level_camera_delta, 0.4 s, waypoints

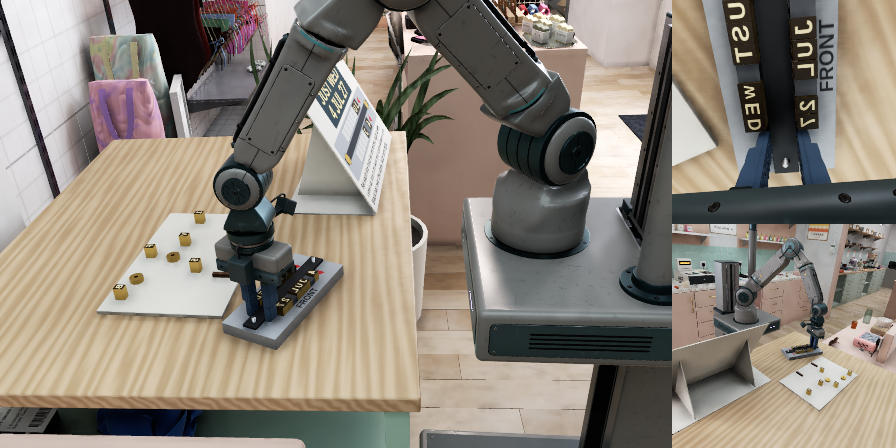R -153 594 789, -1 100 -1, 88 0 -47, 23. Base. Camera 629, -3 49 87, 100 6 0

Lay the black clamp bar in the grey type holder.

R499501500500500500510 B500500500
